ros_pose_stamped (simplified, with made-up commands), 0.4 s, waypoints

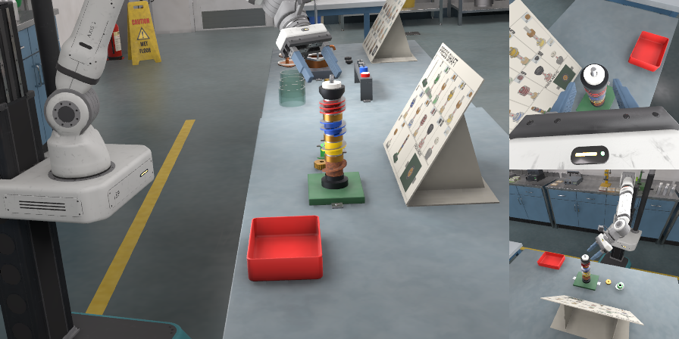R 675 26 1045, 53 -53 -65, -70 -71 0, 62. Camera 1006 -1502 1383, -29 90 -33, 96 29 -7
pose: {position: {x: 0.6752, y: 0.0259, z: 1.0447}, orientation: {x: 0.841, y: -0.345, z: 0.383, w: 0.160}}
gripper: {position: 0.0622}

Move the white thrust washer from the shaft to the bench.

pose: {position: {x: 0.6979, y: 0.0028, z: 1.0376}, orientation: {x: 0.839, y: -0.344, z: 0.390, w: 0.159}}
